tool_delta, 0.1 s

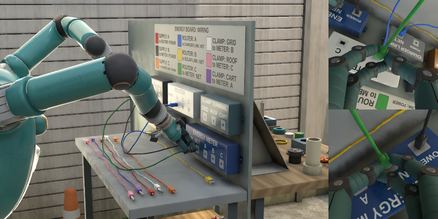R 84 434 1530, 57 69 45, -12 -47 88, 0, tips 0 -8 143, 12 15 147, -12 -7 142. L -91 265 1654, 62 74 24, -60 26 76, 0, tips 0 9 145, 12 -15 147, -12 3 142. Base. Camera 510, 0 19 98, 100 1 0

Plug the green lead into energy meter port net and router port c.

R497500503500499500501t500529480i500466481m500483488 L499500501t500487494i500522490m500502499 B500500500
